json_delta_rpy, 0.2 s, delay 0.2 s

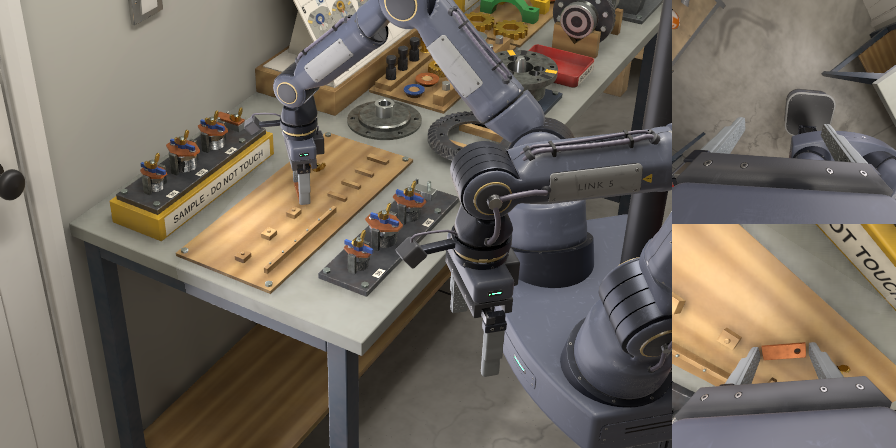R 412 -516 21, 0 0 -100, -4 -100 0, 70. L 342 285 309, 0 0 -100, 0 -100 0, 110. Base. Camera 718 1267 1210, -17 -80 -58, -98 21 -1

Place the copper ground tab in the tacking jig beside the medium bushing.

{"right": {"position": {"x": -0.3, "y": -0.3, "z": 16.9}, "rotation": {"roll": 0.0, "pitch": -0.3, "yaw": 2.3}}}
